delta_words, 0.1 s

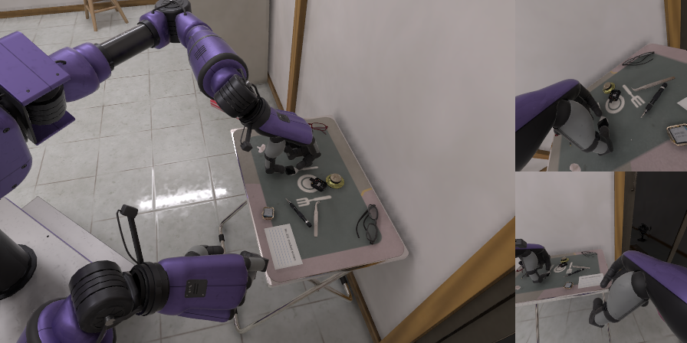R -61 757 377, 14 77 63, 98 -2 -19, 19, tips 29 50 196, 29 115 198, 11 76 130, -17 70 115, -38 68 104. L 107 832 714, 4 100 -2, -97 3 -23, 18, tips 29 -51 196, 29 -113 198, 11 -76 130, -17 -70 116, -37 -69 104. Camera 844, 0 76 65, 100 0 0

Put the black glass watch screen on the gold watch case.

R right 0 open 1t500499500i500499500m500501500r500500500l500500500 L down 8 away 1 tipaway 0 open 1t500500500i500500500m501500499r500500500l501499500
